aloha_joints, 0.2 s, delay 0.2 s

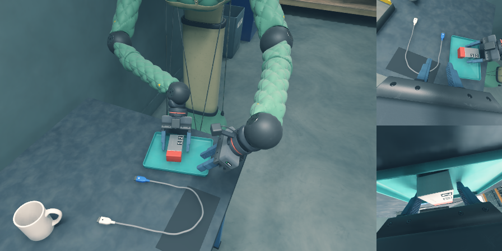R joints 44 4 -65 75 11 -65 50, 871 212 20, 62 17 -77, -26 97 0, 83. L joints 58 28 -31 45 -97 89 -82, 1027 368 184, 7 -67 -74, -99 -11 1, 37. Torso joints 870. Camera 1499 497 784, -68 -25 -69, -34 94 0
[1.006, 0.484, -0.544, 0.788, -1.701, 1.558, -1.434, 0.33, 0.766, 0.067, -1.141, 1.315, 0.187, -1.137, 0.878, 0.75, 0.870]

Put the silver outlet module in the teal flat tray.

[1.005, 0.485, -0.544, 0.789, -1.701, 1.558, -1.433, 0.33, 0.772, 0.099, -1.140, 1.416, 0.201, -1.210, 0.888, 0.75, 0.870]
